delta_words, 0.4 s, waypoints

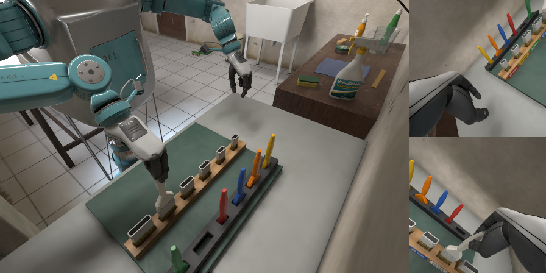R -108 359 282, 7 99 -7, 73 -10 -68, 2, tips 16 35 124, 16 57 125, 7 45 63. L 113 403 691, 0 100 0, -65 0 76, 14, tips 15 -26 124, 15 -68 125, 6 -43 74. Base. Camera 562, -2 67 75, 100 3 0

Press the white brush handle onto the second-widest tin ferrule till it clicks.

R down 3 open 4t500497500i500503500m500500501 L right 0 open 1t500500500i500500500m500500500
